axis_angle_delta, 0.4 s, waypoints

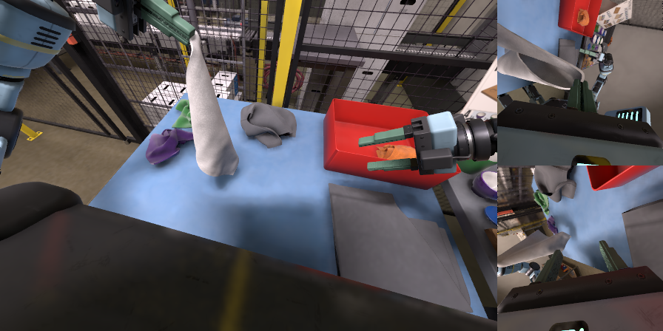R 483 -188 209, 13 76 -64, -10 -63 -77, 70. L 474 197 408, 0 -87 -50, 0 -50 87, 3. Base. Head 14 54. Camera 185 18 500, 56 14 -81, 25 -97 0

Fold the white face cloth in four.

right position: 0.0 0.0 0.0
left position: 1.9 -3.7 2.9; rotation: -1.00 0.02 0.05 5.9; gripper: 0.1
base: 0.0 0.0 0.0
